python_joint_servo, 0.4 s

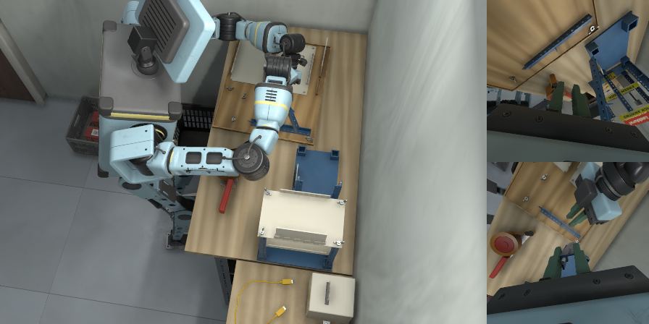R joints 116 19 -80 92 -83 90 -49, 482 -15 303, 12 20 -97, 83 52 21, 22. L joints 78 23 -51 84 -87 92 79, 498 51 175, -20 -58 -79, 47 -76 44, 17. Torso joints 484. Base. Camera 298 -1035 1778, 2 46 -89, 100 -8 -2
right.servo_j([2.019, 0.340, -1.392, 1.597, -1.445, 1.574, -0.850])
right.gripper.move(0.022)
left.servo_j([1.359, 0.406, -0.883, 1.472, -1.522, 1.612, 1.370])
left.gripper.move(0.017)
torso.move(0.484)
base.move(0.000, 0.000, 0.000)

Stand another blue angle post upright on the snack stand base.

right.servo_j([2.014, 0.374, -1.419, 1.541, -1.525, 1.520, -0.486])
right.gripper.move(0.000)
left.servo_j([1.377, 0.416, -1.048, 1.637, -1.827, 1.539, 1.206])
left.gripper.move(0.014)
